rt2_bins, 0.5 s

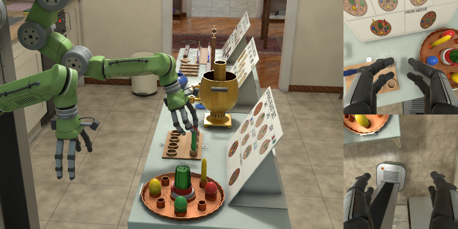R 312 -158 202, 4 6 -100, 14 -99 -5, 126, tips 18 -74 147, 18 74 147, -18 74 147, -18 -74 147. L 535 274 148, 41 0 -91, 0 -100 0, 30, tips 18 23 147, 18 -23 146, -18 -23 146, -18 23 146. Base. Camera 950 -1197 869, -29 87 -40, 95 31 0

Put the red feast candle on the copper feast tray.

0 128 128 128 128 128 128 0 128 128 128 128 128 128 128 128 128 128 128 128 100 201 112 127 119 160 196 128 128 128 128 128 128 128 128 128 128 128 128 128 128 128
